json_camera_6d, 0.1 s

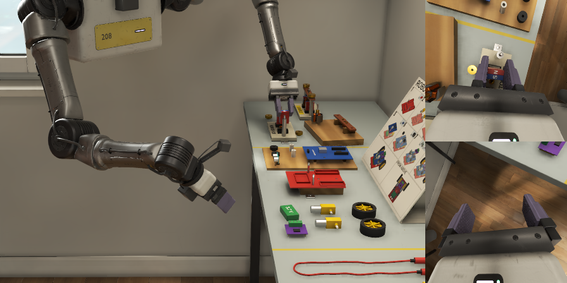R 3 130 1524, 50 55 67, 61 32 -72, 94. L 242 -101 2132, 5 94 -33, -100 3 -7, 29. Base. Camera 1557, 0 -94 -35
{"right": {"position": [0.003, 0.130, 1.524], "rotation": [0.614, -0.771, 0.169, 0.608, 0.325, -0.725], "gripper": 0.094}, "left": {"position": [0.242, -0.101, 2.132], "rotation": [0.059, -0.328, -0.943, -0.997, 0.028, -0.072], "gripper": 0.029}, "base": [0.000, 0.000, 0.000]}

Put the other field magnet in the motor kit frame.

{"right": {"position": [0.003, 0.130, 1.524], "rotation": [0.614, -0.771, 0.169, 0.608, 0.325, -0.725], "gripper": 0.094}, "left": {"position": [0.239, -0.091, 2.134], "rotation": [0.017, -0.330, -0.944, -1.000, 0.007, -0.020], "gripper": 0.000}, "base": [0.000, 0.000, 0.000]}
